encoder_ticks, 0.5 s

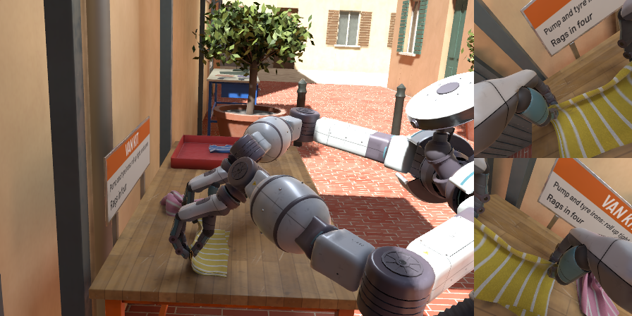R joints 136 39 -97 105 55 -71 74, 847 -80 904, 11 0 -99, 99 0 11, 0, tips 22 50 152, 30 69 154, 6 70 153. L joints 119 46 -74 106 50 -78 59, 850 155 908, 11 0 -99, -99 1 -11, 0, tips 22 -51 151, 30 -71 154, 6 -70 153. Torso joints 265. Base. Camera 758 1289 1459, -1 -97 -26, -100 0 4
3596,2493,945,3243,2679,1235,2885,0,22,50,152,30,69,154,6,70,153,3402,2570,1201,3256,2619,1159,2721,0,22,-51,151,30,-71,154,6,-70,153,265,0,0,2048

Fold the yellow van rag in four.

3573,2475,943,3193,2675,1260,2864,0,24,62,148,29,59,150,6,67,152,3394,2551,1188,3206,2618,1188,2703,0,23,-63,147,30,-61,151,6,-67,152,266,0,0,2048
